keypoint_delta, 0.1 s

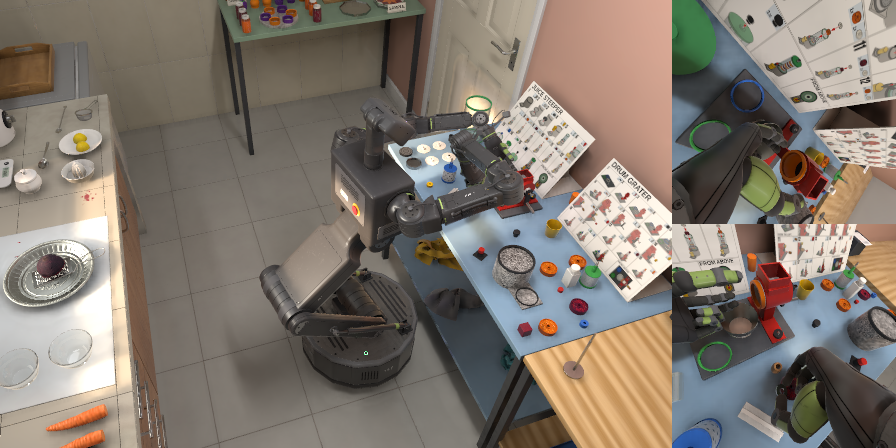R 517 1460 1632, -11 92 37, 74 33 -59, 6, tips 18 31 107, 18 60 109, 6 44 64, -10 41 58, -22 41 52. L 691 1429 1691, 34 3 -94, -36 -92 -15, 70, tips 15 -4 124, 24 -89 126, 6 -89 125, -10 -40 66, -22 -39 59. Base. Camera 1569, 0 72 69, 100 0 0

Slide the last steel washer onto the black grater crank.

R537505462495481528485482538t500504498i501494497m500500500r500500501l501499500 L506519496495496498497505497t500500500i500500500m500501500r500499499l500500500
